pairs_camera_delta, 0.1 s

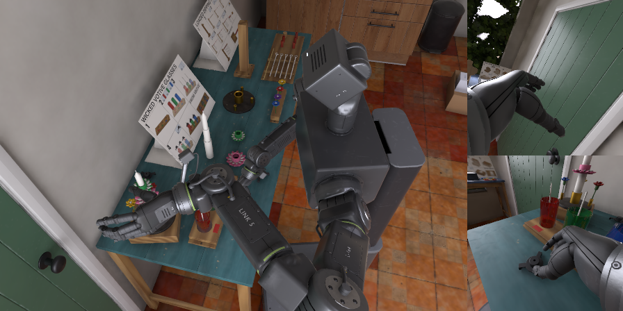R 28 192 1397, 16 95 28, -98 19 -10, 22, tips 13 16 104, 13 64 105, 5 37 62, -8 34 55, -18 33 50. L -225 99 722, -90 -5 43, 37 -59 72, 81, tips 13 10 103, 18 -89 104, 3 -89 105, -11 -90 102, -24 -88 86. Base. Camera 2066, -5 -62 -78

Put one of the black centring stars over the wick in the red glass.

R: position x=+0 y=+2 z=+1 rotation rx=+0.0 ry=-0.1 rz=-0.2 grip=-1 thumb thumb_x=+0 thumb_y=+0 thumb_z=+0 index index_x=+0 index_y=-1 index_z=+0 middle middle_x=+0 middle_y=+0 middle_z=+0 ring ring_x=+0 ring_y=+0 ring_z=+0 little little_x=+0 little_y=+0 little_z=+0 | L: position x=+0 y=+0 z=+0 rotation rx=+0.0 ry=+0.0 rz=+0.1 | base forward=+0 left=+0 turn_left=+0.0
